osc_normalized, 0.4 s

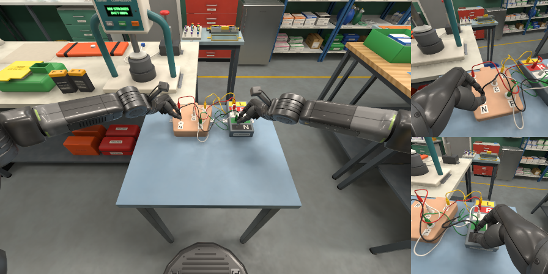R 569 -139 88, 10 53 -84, 98 -20 -1, 1, tips 16 35 124, 16 57 126, 6 45 63, -10 43 56, -22 42 51. L 591 110 91, 7 -54 -84, -99 -12 0, 0, tips 15 -36 125, 16 -58 126, 7 -45 63, -10 -43 56, -22 -42 51. Base. Head 0 49. Camera 75 0 559, 65 0 -76, 0 -100 0

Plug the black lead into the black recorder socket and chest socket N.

[0.001, -0.001, -0.008, 0.003, 0.002, -0.013, 1.00, 0.000, 0.000, 0.000, -0.006, 0.001, 0.000, 0.000, 0.000, 0.000, 0.001, -0.001, 0.008, -0.002, 0.000, 0.006, 0.005, 0.000, -0.012, 0.000, 0.000, 0.000, 1.00, 0.000, 0.000, 0.000, -0.001, -0.006, 0.006, 0.000, 0.001, 0.007, 0.001, 0.007, 0.008, 0.004, 0.006, 0.007, 0.000, 0.000, 0.000, 0.000, 0.000]
